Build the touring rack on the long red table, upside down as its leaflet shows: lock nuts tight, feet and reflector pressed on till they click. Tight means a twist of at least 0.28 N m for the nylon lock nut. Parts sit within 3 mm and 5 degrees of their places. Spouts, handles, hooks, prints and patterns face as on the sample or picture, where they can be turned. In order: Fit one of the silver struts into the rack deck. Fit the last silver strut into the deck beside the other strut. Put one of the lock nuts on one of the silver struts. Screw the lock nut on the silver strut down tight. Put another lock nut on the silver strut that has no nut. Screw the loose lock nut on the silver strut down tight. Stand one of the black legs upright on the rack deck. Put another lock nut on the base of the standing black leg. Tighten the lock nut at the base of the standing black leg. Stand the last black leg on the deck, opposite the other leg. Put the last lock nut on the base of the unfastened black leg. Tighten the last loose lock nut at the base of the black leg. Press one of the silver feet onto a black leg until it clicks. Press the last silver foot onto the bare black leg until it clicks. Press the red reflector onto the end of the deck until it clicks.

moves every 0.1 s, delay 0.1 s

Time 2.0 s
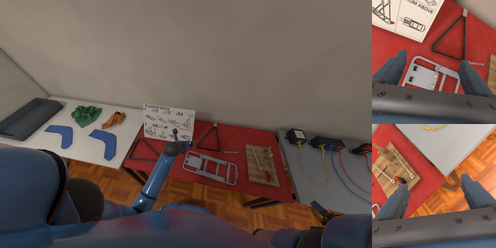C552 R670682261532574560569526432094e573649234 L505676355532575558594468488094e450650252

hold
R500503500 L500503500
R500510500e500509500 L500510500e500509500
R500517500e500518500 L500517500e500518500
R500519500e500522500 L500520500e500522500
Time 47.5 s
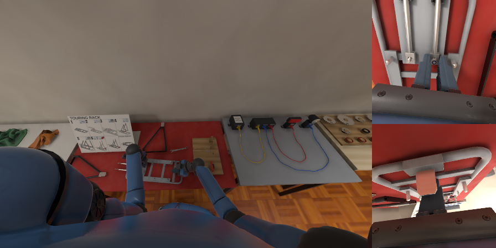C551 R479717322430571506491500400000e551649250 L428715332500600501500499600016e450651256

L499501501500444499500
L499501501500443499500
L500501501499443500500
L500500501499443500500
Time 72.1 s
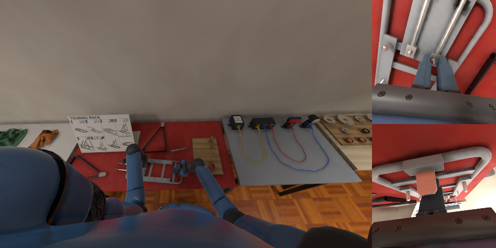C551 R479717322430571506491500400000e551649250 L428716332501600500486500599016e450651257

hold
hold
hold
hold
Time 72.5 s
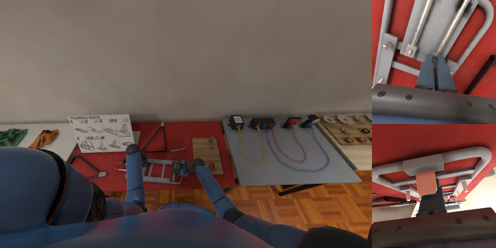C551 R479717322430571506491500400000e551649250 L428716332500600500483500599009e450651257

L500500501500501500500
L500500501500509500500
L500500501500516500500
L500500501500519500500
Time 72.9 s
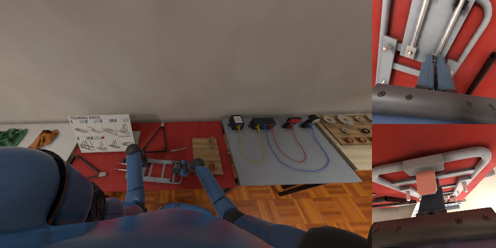C551 R479717322430571506491500400000e551649249 L428716332500600500495500600009e450651256

L500500501500517500500
L500500501500511500500
hold
hold
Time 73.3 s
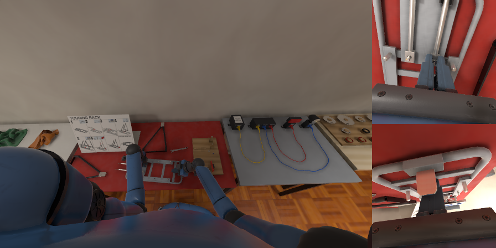C551 R479717322430571506491500400000e551649249 L428716332500600500510500599009e450651256

L500500501500501500510
L500500501500501500506
hold
hold
hold
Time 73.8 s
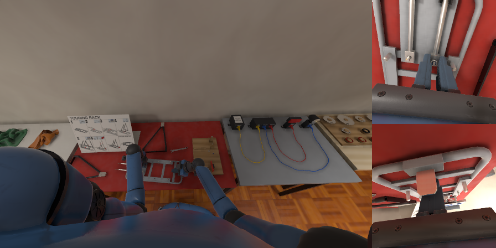C551 R479717322430571506491500400000e551649250 L428715332500600500511500599015e450651256

L500501501
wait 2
L499501501499497500500
L499501501499494500500
L499501501500493500500
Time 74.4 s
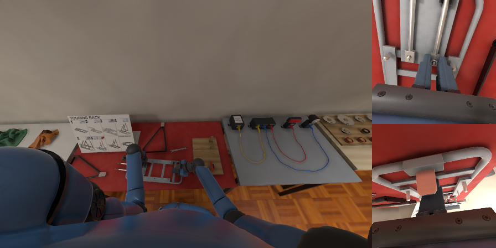C551 R479717322430571506491500400000e551649250 L428716332500600499507501600015e450651257

L500501501500494500485
hold
hold
hold
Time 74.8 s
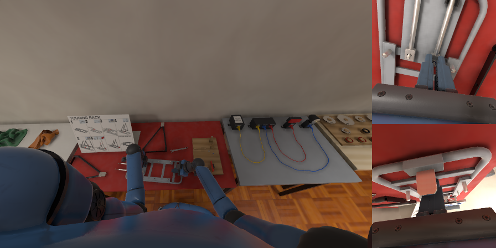C551 R479717322430571506491500400000e551649250 L428716332500600500502500600009e450651257

L499500501500501500500
L499500501500509500500
L499500501500516500500
L499500501500519500500
L500500501500518500500
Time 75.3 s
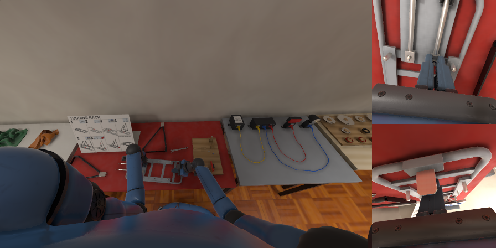C551 R479717322430571506491500400000e551649250 L428716332500600500512500599009e450651257

L500500501500511500500
L500500501500505500500
hold
hold
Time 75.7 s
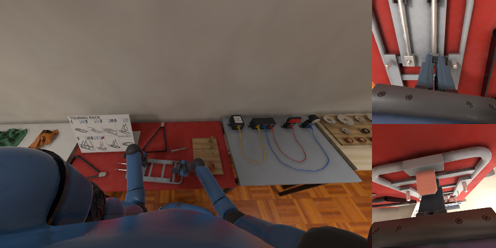C551 R479717322430571506491500400000e551649250 L428716332500600500528500596010e450651256

L500500501500501500510
L500500501500501500506
hold
hold
hold
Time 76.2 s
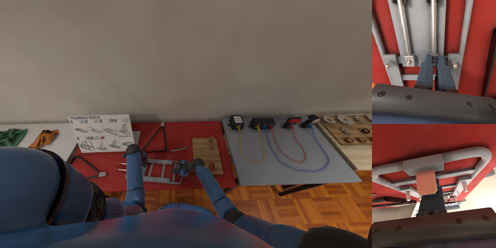C551 R479717322430571506491500400000e551649250 L428716332500600500528500596018e450651256

hold
hold
hold
R500496499500500500500 L499494501
R501487498 L499485502
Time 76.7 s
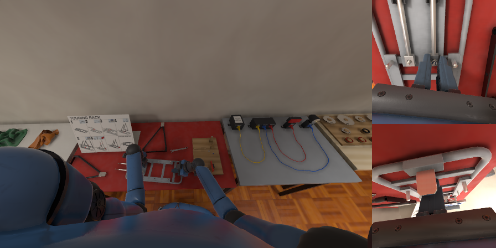C551 R479717322430571506491500400000e551649249 L428715332500600500529500596016e450650256

R506480492500500500500 L500474506501500500500
R513482481498499499500 L501466511503500501503
R523489466496498499500 L502457519507499502500
R530496454496497499500 L504449528510499502500
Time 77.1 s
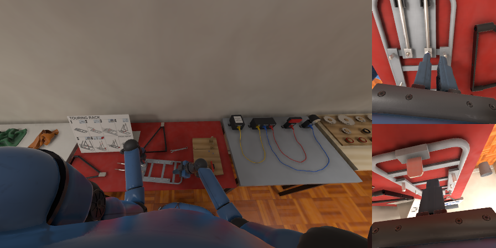C552 R483710315431572504492498400000e554650243 L428703335499600503529497596016e450650256

R532498448495497499500 L506445531512499502500
R531497446494497499500 L508445530513499502500
R528494445494496499500 L513445529513497501500
R526491444495496499500 L520446526513494499500
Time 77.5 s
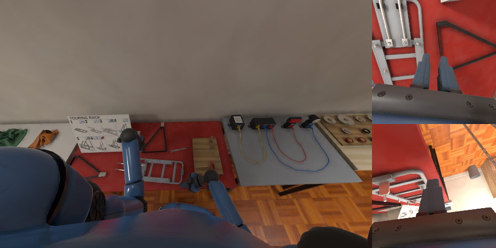C552 R498708290432573495497489401000e563649219 L432676350495597524526478594019e449650264

R525487444495497499500 L532453523512488495500
R524483445495497500500 L544461520510483490500
R522478446495496501500 L553471516507479486500
R519472450497496502500 L558479513504477484500
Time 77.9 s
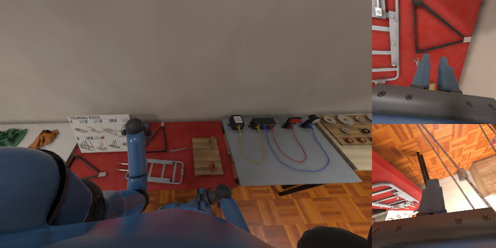C552 R508702269433573487500483401000e566644203 L447659358498593537505463593019e450649269

R515465461503495505500 L560488508501475482500
R510465475507495507500 L557493503499476483500
R504478489 L535497501499486489500
R501493497501499502500 L511500500499495496500
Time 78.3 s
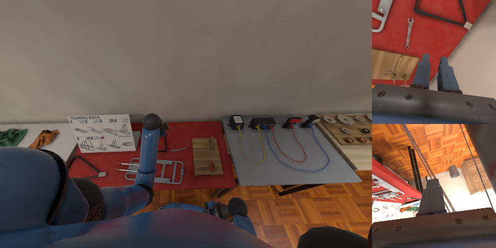C552 R513688254429569487507489401000e561634184 L471654361507592539465465587019e454648275

hold
hold
hold
hold
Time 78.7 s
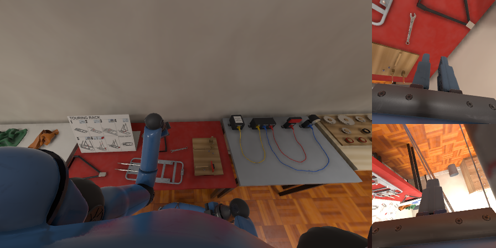C552 R514687254428568486508489401000e560634183 L472654361508592539462467586019e455648275

L501500499
hold
L500500499
hold
hold
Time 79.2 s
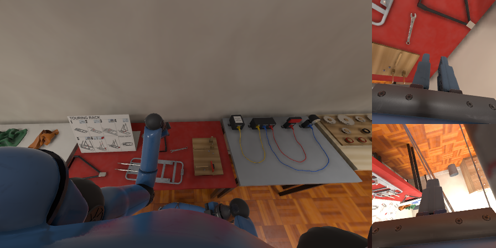C552 R514687254428568486508489401000e560634183 L472654361508592539462467586019e455648275

L506504500499498498500
L514509500497495496500
L525518499495490495500
L536525498493486493500
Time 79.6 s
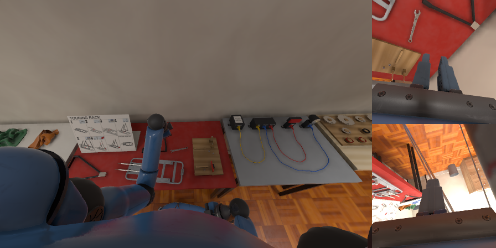C552 R514687254428568486508489401000e560634183 L476657361509593537456471585019e456648275

L544531495491483492500
L548535491490481492500
L548536486490480493500
L546536482490480495500
